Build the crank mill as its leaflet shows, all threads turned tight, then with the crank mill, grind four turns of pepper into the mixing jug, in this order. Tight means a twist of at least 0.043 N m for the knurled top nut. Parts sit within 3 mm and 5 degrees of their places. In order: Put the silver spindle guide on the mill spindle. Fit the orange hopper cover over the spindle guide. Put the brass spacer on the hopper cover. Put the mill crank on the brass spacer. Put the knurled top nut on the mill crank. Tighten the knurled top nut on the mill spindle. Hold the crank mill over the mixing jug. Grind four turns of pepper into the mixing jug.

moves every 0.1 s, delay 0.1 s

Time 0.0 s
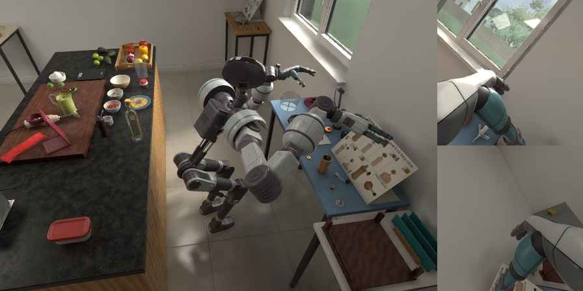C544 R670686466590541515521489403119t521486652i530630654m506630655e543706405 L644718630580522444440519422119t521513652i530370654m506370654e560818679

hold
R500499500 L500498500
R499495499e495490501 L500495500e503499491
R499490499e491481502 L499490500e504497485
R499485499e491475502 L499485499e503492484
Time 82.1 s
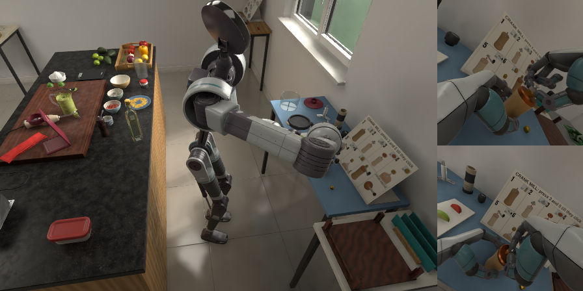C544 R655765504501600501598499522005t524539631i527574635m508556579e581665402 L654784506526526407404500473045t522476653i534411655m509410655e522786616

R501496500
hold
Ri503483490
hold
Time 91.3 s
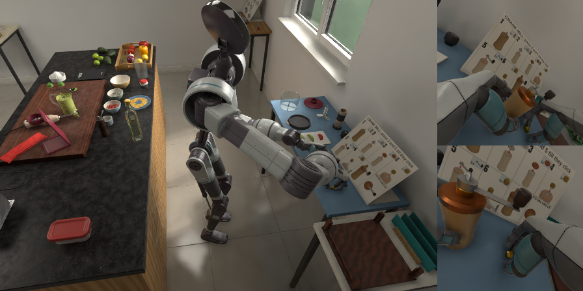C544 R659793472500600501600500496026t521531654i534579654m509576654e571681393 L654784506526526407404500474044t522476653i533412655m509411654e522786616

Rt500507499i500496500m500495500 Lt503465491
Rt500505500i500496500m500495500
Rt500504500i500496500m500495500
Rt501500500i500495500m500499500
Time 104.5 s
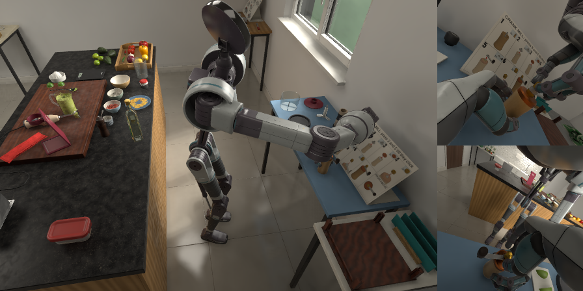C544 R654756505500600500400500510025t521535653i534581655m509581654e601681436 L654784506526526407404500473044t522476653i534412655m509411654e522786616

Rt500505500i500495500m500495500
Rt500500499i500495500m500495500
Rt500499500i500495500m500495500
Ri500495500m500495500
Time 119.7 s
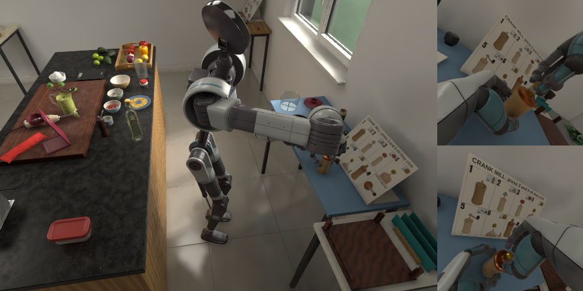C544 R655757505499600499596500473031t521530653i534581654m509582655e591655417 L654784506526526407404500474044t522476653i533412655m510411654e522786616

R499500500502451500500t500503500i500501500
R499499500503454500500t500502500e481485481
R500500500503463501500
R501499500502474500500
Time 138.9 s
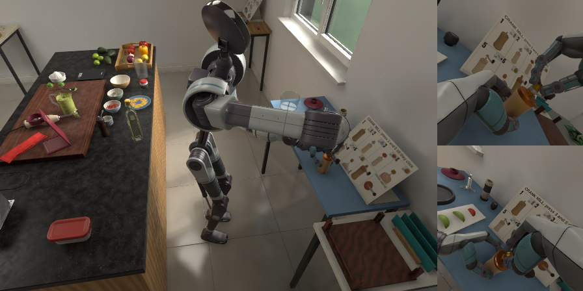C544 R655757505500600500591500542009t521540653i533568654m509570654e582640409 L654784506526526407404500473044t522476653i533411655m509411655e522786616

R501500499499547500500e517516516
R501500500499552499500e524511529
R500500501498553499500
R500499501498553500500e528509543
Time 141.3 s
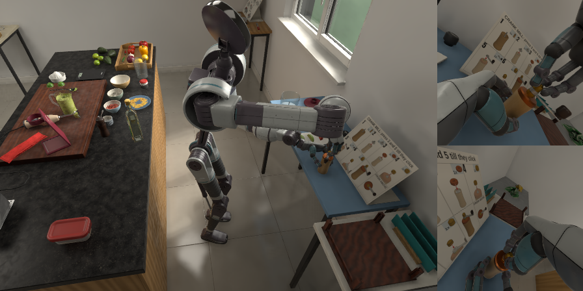C544 R654757504500600500508500400011t518538653i534567654m510572655e603657442 L654784506525526407404500474047t521478653i534411655m509410655e523786616

Rt500500499m500501499 L500500500t500500499i500499500m500499500
Rt500500499i500501500m500501500 Li500499500m500499500
Rt500496500i500505500m500505500 Lt500503500i500496500m500496500
Rt502492500i500512499m500510500 Lt500506500i500492499m500493499
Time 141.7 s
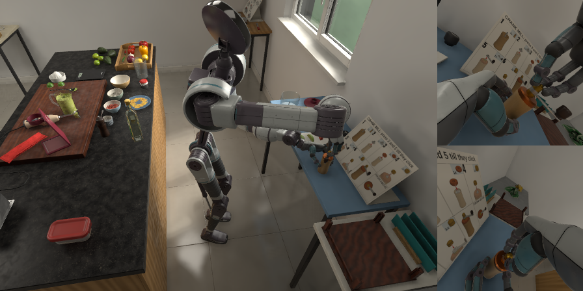C544 R654756504500600500508500400014t518537653i534569654m510574655e603657442 L654784506526526407404500474050t521479653i534409655m509408655e522786616

Rt504488501i500518500m499511500 Lt500509500i500490499m500491499
Rt503489500i500516500m499511500 Lt500509500i500490499m500490499
Ri500511501m499509500 Lt500508500i500490500m500491500
Rt500497500 Lt500504500i500494500
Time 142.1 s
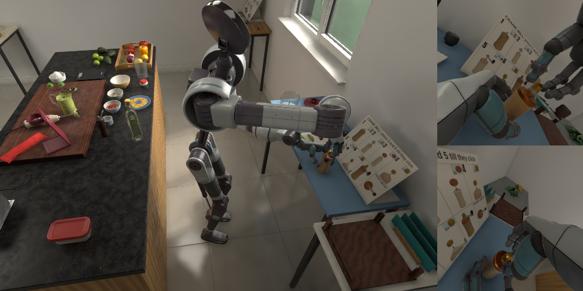C544 R654756504500600500508500400042t521525653i534587654m509587655e603657442 L654784506526526407404500473070t521488653i534398654m509397654e522786616

Rt500501500
Ri500501500
hold
hold
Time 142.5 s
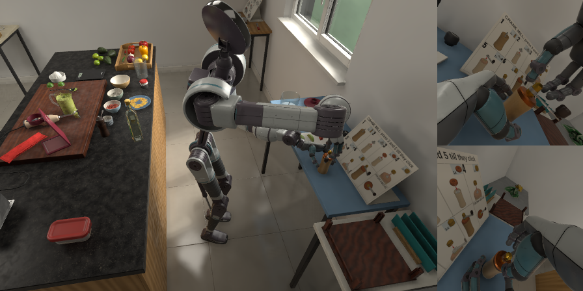C544 R654756504500600500508500400046t521525653i534590655m509591655e603657442 L654784506526526407404500473077t521491653i534393655m509393654e522786616

hold
R500498500 L500500501
R500495500
R500490500
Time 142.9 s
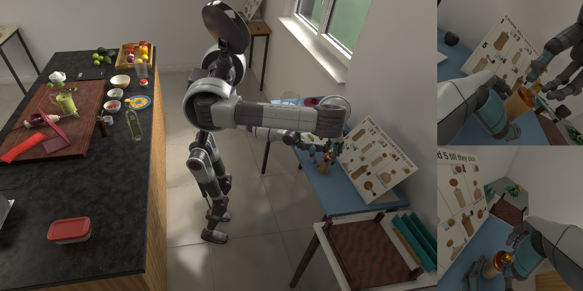C544 R654756504500600500508500400045t521525653i534591655m509591655e603657441 L654784507526526407404500473077t521491653i534393655m509393654e522786616

R501484499501499500500e496488496
R502478498503498499500e494483491
R503475496505496497500
R504477494507494495500 L498501501
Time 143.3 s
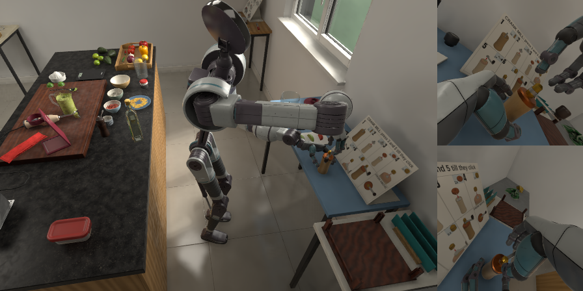C544 R655748504502600502510502401045t521525653i534591655m509591655e601652440 L655784507526526407404500473077t521491653i534393655m509393654e523785616

R507480491510492493500 L499498504
R509486488512490491500 L498497509
R509495485513489490500 L496495516
R510500483513488490500 L494489524501501500500e501488533
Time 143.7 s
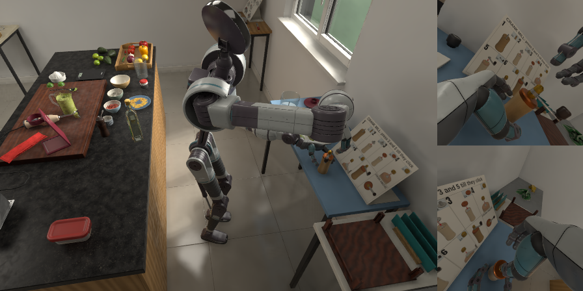C544 R659741501511598517523514404045t521525653i534591655m509591655e595648426 L654784509526526407404500473077t521491653i534393655m509393654e522785618

R510504481513488490500 L494480528503503499500e509481545
R510508480514488490500 L496471529506506498500e519474553
R509513479514489490500 L498463526509508497500e532466558
R509516478514489490500 L501452521511511496500e546454562
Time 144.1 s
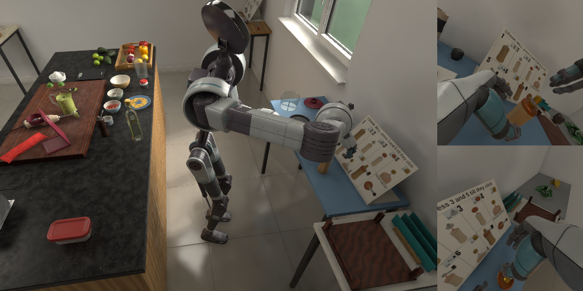C544 R663743494519591538542527414045t521525653i534591655m509591655e584652408 L651774521521531407402503479077t521491653i534393655m509393654e524778635

R509519478514489490500 L502446517513513496500e556442562
R509521478514489489500 L503443516514514496500e559433558
R508524478514489489500 L503444516515514496500e557427552
R506525478514488489500 L503442516515514495500e552424544
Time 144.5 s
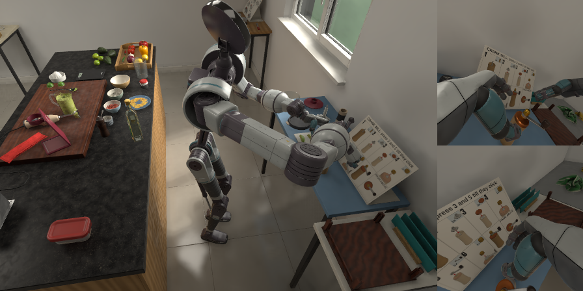C544 R668750486523579557560535428045t521525653i534591655m509591655e571663392 L651753528508548412401511497077t521491653i534393655m509393654e545757659

R505525479514488490500 L503442515515514495500e545426535
R504526480515489490500 L503443513515514496500e539433524
R502526483515489490500 L504446507514514496500e537445511
R501526484514489489500 L505449499514514496500
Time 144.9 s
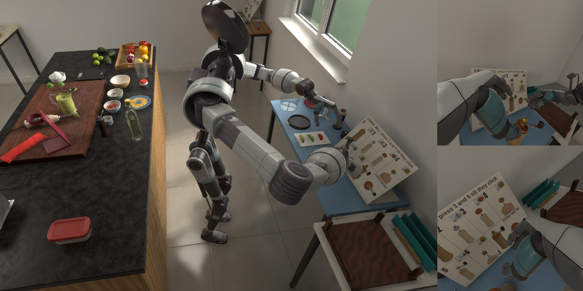C544 R670759479521562575576538447045t521525653i534591655m509591655e559674382 L651730534496566425403516519077t521491653i534393655m509393654e563728673

R500526487514489489500 L505454491515514496500
R499524490514489490500 L506457483515514495500
R497522493514489490500 L507460476514513495500
R495519496514489490500e509509507 L507462474514513495500
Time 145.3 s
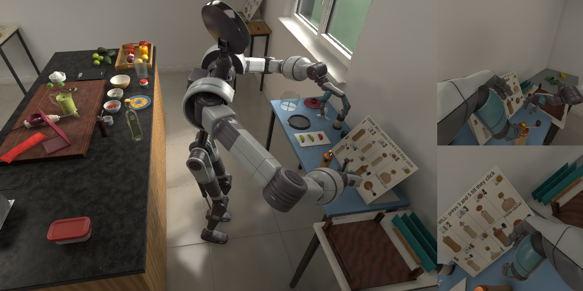C544 R670768475515544589588534468045t521525653i534591655m509591655e555681379 L653712530488580442410516540077t521491653i534393655m509393654e580715669

R492518501514489490500e508517507 L506462473515513495500
R489514505513489490500 L505462473515513495500
R487510510513489490500 L505463472515513495500
R484506515514489490500 L505463473515513495500
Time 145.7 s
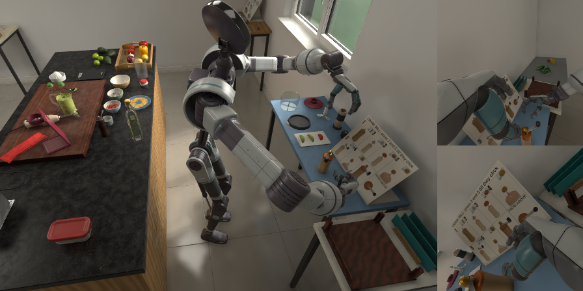C544 R666773476505525597596524489045t521525653i534591655m509591655e559686383 L656697520485591463420511559077t521491653i534393655m509393654e600705652

R483503519513489491500 L505463473515513495500
R483501521511490492500 L505463473514513495500
R487498518509493494500 L505463473514513495500e527456453
R489499514507495496500 L505465473514512495500e522454453
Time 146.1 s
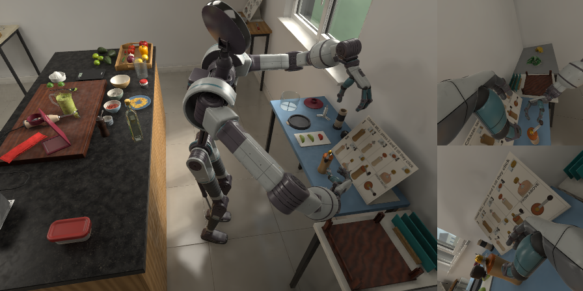C544 R658773484492508599599512507045t521525653i534591655m509591655e561695386 L658682510486598486434501575077t521491653i534393655m509393654e616690632

R493498509504497498500 L504466474514511495500
R497499504502498499500 L503470476512511496500
L503477481510509497500
L503484488507506497500
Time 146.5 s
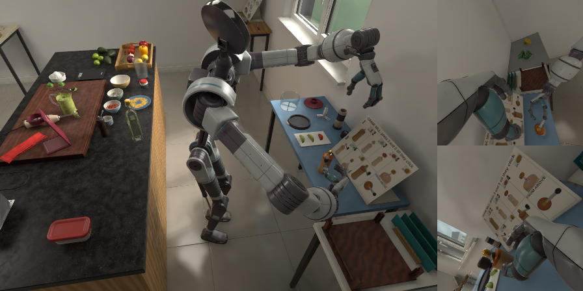C544 R655772487488503599599509512045t521525653i534591655m509591655e562698388 L660668500490599507447489584077t521491653i534393655m509393654e624672613

L502490494504503498500
L500496498501501499500
hold
R500500500
